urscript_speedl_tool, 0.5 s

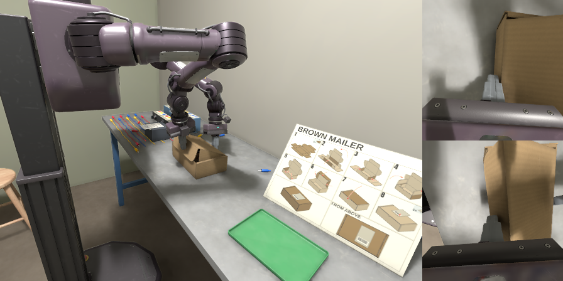R -94 391 862, 9 97 21, 85 -19 50, 0. L 48 442 963, 5 96 -26, -86 -9 -51, 0. Base. Camera 1303, 3 38 92, 100 -7 0

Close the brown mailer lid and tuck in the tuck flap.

speedl(in_tool([-0.002, 0.015, 0.014, -0.07, 0.00, 0.00]), a=5) # right
rq_move(255) # right
speedl(in_tool([0.000, 0.000, 0.000, 0.00, 0.00, 0.00]), a=5) # left
rq_move(255) # left
set_base([0.000, 0.000, 0.000])
